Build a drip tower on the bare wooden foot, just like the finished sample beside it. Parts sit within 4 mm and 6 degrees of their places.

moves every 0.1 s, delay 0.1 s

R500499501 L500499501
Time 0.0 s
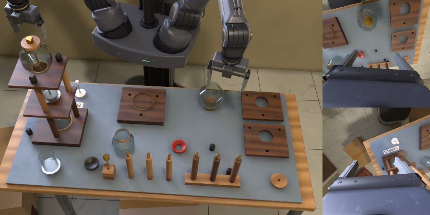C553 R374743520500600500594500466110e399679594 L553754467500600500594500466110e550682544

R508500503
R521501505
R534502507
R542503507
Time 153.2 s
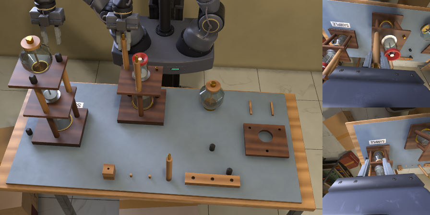C553 R395745512498597474600500492038e383714599 L463745502498594466600500493021e525678570

hold
L501500500
hold
L502500500500500501527
hold
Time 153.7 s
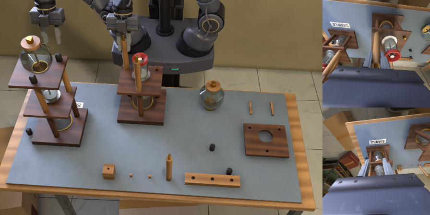C553 R395745512498597474600500492038e383714599 L463746502498594466600500492021e525678570

L501500501
hold
hold
hold
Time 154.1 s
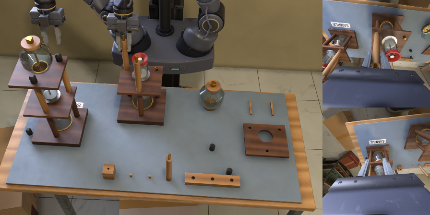C553 R395745512498597474600500492038e383714599 L463746502497594466600500493039e526678570

hold
hold
L501497501
L502486505
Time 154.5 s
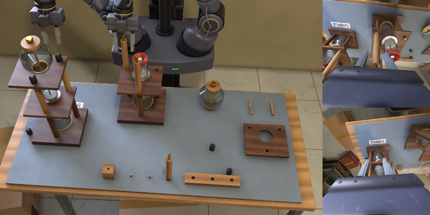C553 R395745512498597474600500492038e383714599 L463746503497594466600500493048e526678570

L502472510
L502459515
L503453517
L509455508
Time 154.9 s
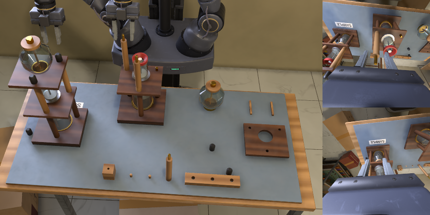C553 R395745512498597474600500492038e383714599 L463731508497594466600500492048e530676572

L515461496
R501499500 L522472478
L528483465e505498488
L531491456
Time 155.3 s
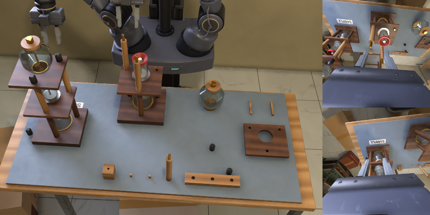C553 R395745512498597474600500492038e383714599 L471718500497594466600500493048e534675568

L530496455
L529500452
L527503452
L525508453
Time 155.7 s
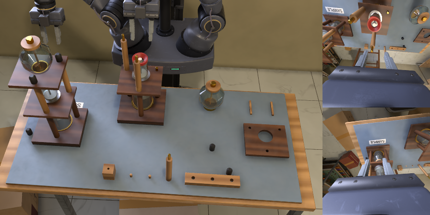C553 R395745512498597474600500492038e383714599 L483718481497594466600500492048e535675560

L524512452
L521516454
L520519454
L517523456
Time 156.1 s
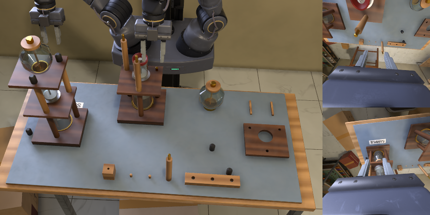C553 R395745512498597474600500492038e383714599 L492725461497594466600500492048e532677549

L516527457
L514530458
L513531460
L511533461e487515470
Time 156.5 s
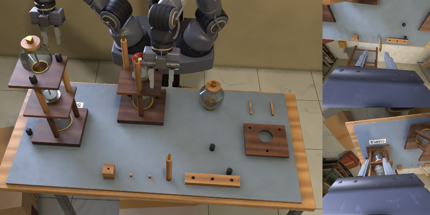C553 R395745512498597474600500492038e383714599 L497735445497594466600500493048e529680539

L511535462
L510537463
L510538464
L509536467
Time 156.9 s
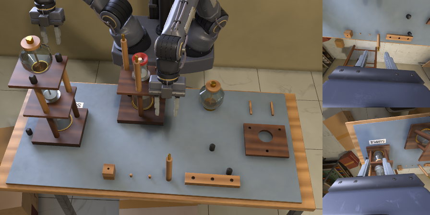C553 R395745512498597474600500492038e383714599 L502753427497594466600500493048e525690522

L507533472
L506529477
L505525482
L504519488
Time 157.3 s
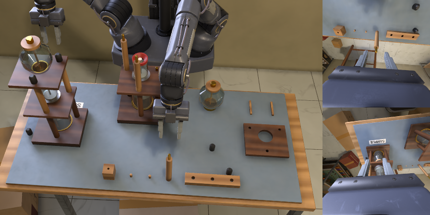C553 R395745512498597474600500492038e383714599 L504766417497594466600500493048e524697512

L502514493
L500508498
hold
hold
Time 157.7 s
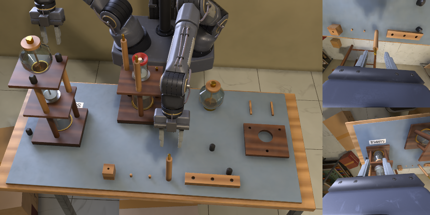C553 R395745512498597474600500492038e383714599 L504770415497594466600500493048e523700510

hold
L500510498
L498523494
L498533490
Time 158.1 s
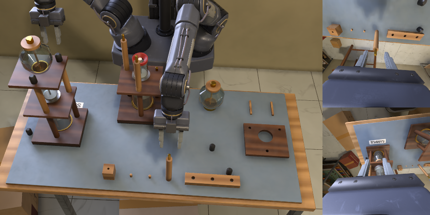C553 R395745512498597474600500492038e383714599 L504774414497594466600500493048e522702508

L499534489
L500531489
L500527491499500500500
L500522492
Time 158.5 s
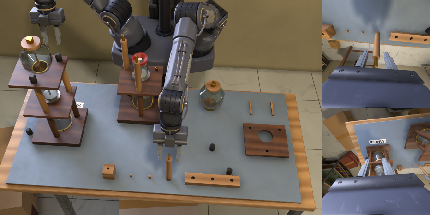C553 R395745512498597474600500492038e383714599 L503788409497594466600500493048e521709502

L500516494
L501508498
hold
L501499501500500500500
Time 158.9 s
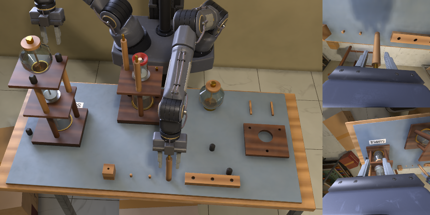C553 R395745512498597474600500492038e383714599 L503792407497594466600500493048e520712500

hold
hold
L501500501500500500460
L501500501500500500460
L501499501500500500460
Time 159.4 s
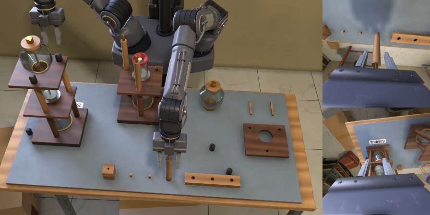C553 R395745512498597474600500492038e383714599 L503792407498594466600500493048e520712500

hold
L501499501500500500462
hold
L501498501
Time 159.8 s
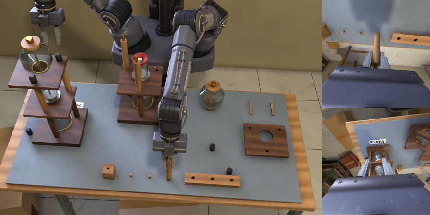C553 R395745512498597474600500492038e383714599 L503792407498594466600500493021e520712500

L501490501
L501479503
L504468511
L507461521
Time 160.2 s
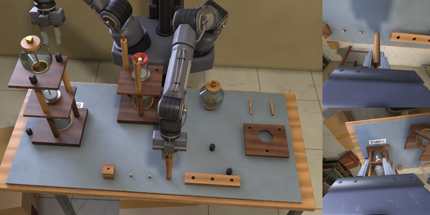C553 R395745512498597474600500492038e383714599 L503789407498594466600500493021e521711501

L509460531e505465531
L510461538
L510463542
L509462545
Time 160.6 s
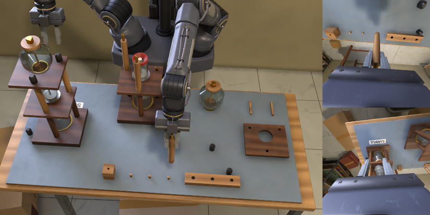C553 R395745512498597474600500492038e383714599 L506771421497594465600500493021e525693517

L508464546
L507465547
L505466548
L503467549
